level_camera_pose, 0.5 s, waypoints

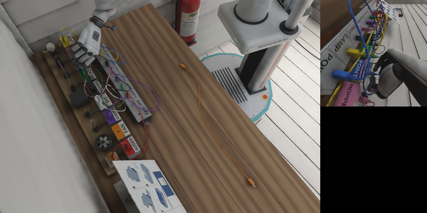R -405 1030 777, -79 54 -29, 29 -8 -95, 8, tips 25 46 155, 25 88 156, 9 61 101, -14 59 89, -30 56 83. Base. Camera 1119, 0 89 46, 100 0 0
R399758444421554471529492405008t500500500i500500500m500500500r500500500l500500500 B500500500

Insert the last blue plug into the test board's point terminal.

R398755444422556473529494405007t500501500i500499500m500501504r500499504l500500502
